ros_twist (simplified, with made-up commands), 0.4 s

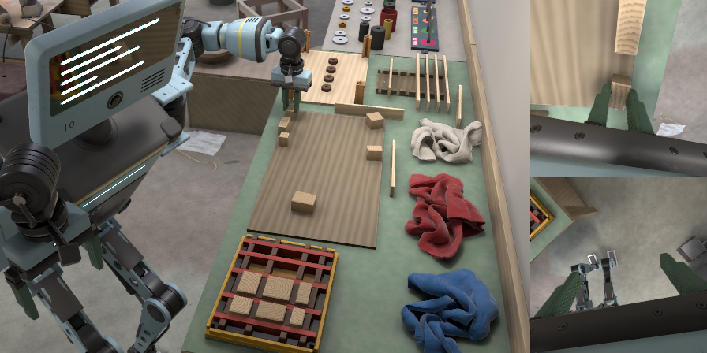R 414 -278 272, 0 0 -100, 0 -100 0, 110. L 190 658 45, 1 0 -100, -97 -26 -1, 23. Base. Camera 999 -546 930, -47 62 -62, 80 60 -1

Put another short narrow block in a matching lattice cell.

right_twist: {linear: {x: 0.000, y: 0.000, z: 0.000}, angular: {x: 0.00, y: 0.00, z: 0.00}}
right_gripper: {position: 0.110}
left_twist: {linear: {x: 0.000, y: 0.000, z: 0.045}, angular: {x: 0.00, y: 0.00, z: 0.00}}
left_gripper: {position: 0.000}
cmd_vel: {linear: {x: 0.000, y: 0.000}, angular: {z: 0.000}}
